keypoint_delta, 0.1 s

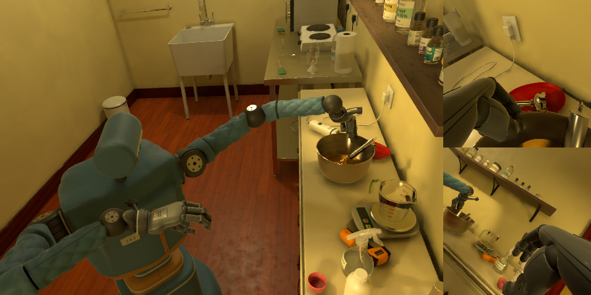R -148 654 587, 62 78 11, 78 -63 7, 45, tips 17 16 123, 26 77 124, 6 78 124, -15 78 121. L 448 775 1089, 22 95 -23, -48 -10 -87, 0, tips 16 -39 123, 24 -51 125, 6 -53 124, -14 -42 57. Camera 885, -7 57 82, 99 13 0

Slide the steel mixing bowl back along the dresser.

R500500500496503499503497500t500501500i500500500m500501500r500500500 L500500499500499500500499500t508466482i498519490m500513493r500500500
